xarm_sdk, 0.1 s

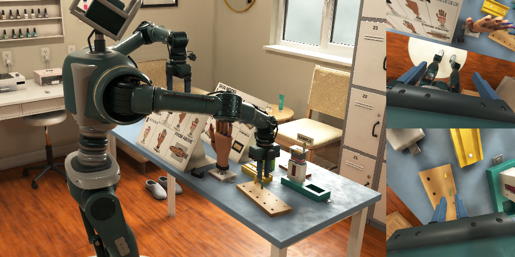R 577 -202 78, 0 -2 -100, 100 2 0, 20. L 336 65 356, 0 0 -100, 21 -98 0, 110. Base. Camera -262 -1443 806, 38 86 -35, 92 -40 1
right.set_servo_cartesian([577.1, -202.0, 77.7, 179.9, 0.9, 90.9])
right.set_gripper_position(155)
left.set_servo_cartesian([335.8, 64.9, 356.0, 180.0, 0.1, 12.3])
left.set_gripper_position(847)
base.move(0.0, 0.0, 0.0)

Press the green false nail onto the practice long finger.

right.set_servo_cartesian([577.0, -201.9, 73.7, 179.5, 1.1, 91.6])
left.set_servo_cartesian([335.7, 64.9, 356.0, 180.0, 0.1, 12.3])
base.move(0.2, 0.1, 0.0)
